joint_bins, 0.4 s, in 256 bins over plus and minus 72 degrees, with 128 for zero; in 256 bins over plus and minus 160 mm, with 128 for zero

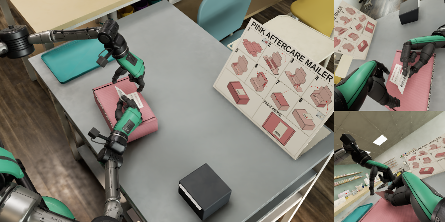R joints 67 53 -94 110 106 38 19, 531 -21 943, 35 92 -17, 85 -24 46, 0, tips 15 40 124, 17 52 126, 7 45 64, -10 43 57, -22 42 52. L joints 84 20 -65 75 71 -83 -1, 579 17 947, -16 19 -97, -62 74 25, 54, tips 14 4 124, 15 -85 125, 6 -44 74, -9 -40 66, -21 -39 59. Torso joints 228. Base. Camera 159 -769 1895, 38 50 -78, 80 -60 0

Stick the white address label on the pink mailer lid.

128 128 128 128 128 128 128 0 128 128 128 128 128 128 128 128 128 128 128 128 128 128 128 112 157 130 162 114 152 154 111 128 125 128 128 128 129 128 128 128 127 128 128 129 128 128 127 128 128 128
